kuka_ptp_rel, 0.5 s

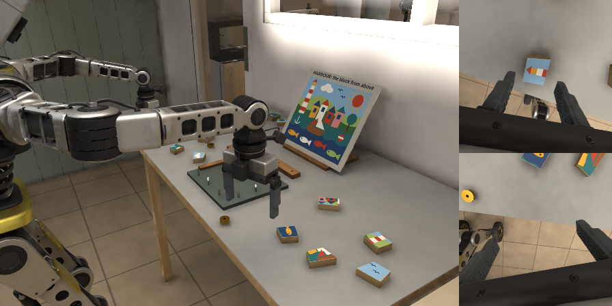R joints 104 75 -110 74 -85 85 -18, 431 -534 151, 0 0 -100, 28 -96 0, 110. L joints 85 42 -100 72 91 -76 34, 535 283 66, 0 0 -100, 7 -100 0, 56. Torso joints 432. Base. Camera 14 -1101 601, 49 76 -42, 83 -56 -5

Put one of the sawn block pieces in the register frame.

R: PTP_REL {A1 0.02, A2 0.07, A3 0.01, A4 0.07, A5 -0.02, A6 -0.01, A7 0.00}
L: PTP_REL {A1 -4.37, A2 -1.91, A3 -0.02, A4 -3.45, A5 -1.47, A6 3.80, A7 -0.53}
